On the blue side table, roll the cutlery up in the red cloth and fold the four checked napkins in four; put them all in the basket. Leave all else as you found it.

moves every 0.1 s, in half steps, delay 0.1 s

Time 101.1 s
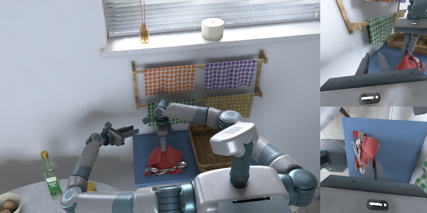C535 R498817600500600500498500600008e576751565 L462796619567530568572500430031e409784488

R492528533509492502500
R492534533511492501500
R494536533511494501500
R494538531511494501500
R495536528511494501500
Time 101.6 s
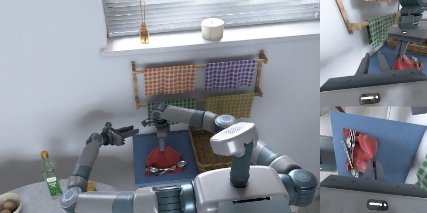C535 R496824607499600506493494600008e572754563 L462796619567530568572500430031e409784488

R496536524513494501500
R498534523513496501500
R499532519513498503500
R500528515511500503500
R501520512509500502500
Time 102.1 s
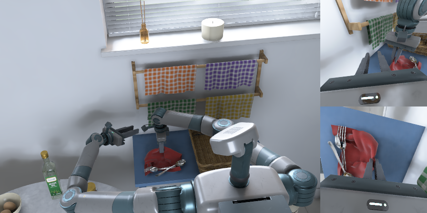C535 R495832613498599514490485598008e571759561 L462796619567530568572500430031e409784488

R501510512506500500508
R501504510504500501500
R500500508502500501514
R502498506
R503496505500500500503
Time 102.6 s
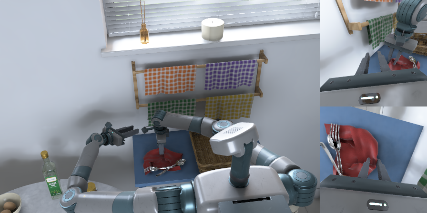C535 R495834615498598517490483598027e570760561 L462796619567530568572500430031e409784488

R504490501
R505480497
R510460491e510474508
R515440488e521460515
R521424484
